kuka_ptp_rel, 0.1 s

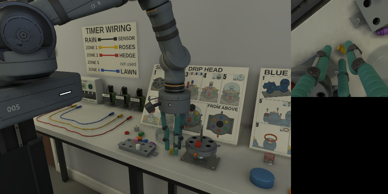R joints 3 -69 57 100 -7 27 -38, 370 338 30, 0 -1 -100, -99 -14 0, 31. Torso joints 824. Base. Camera 614 -211 388, -52 81 -28, 85 53 -4

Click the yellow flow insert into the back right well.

PTP_REL {A1 -0.65, A2 0.32, A3 -0.61, A4 0.03, A5 -0.22, A6 0.83, A7 -8.24}
GRIP(32.8)
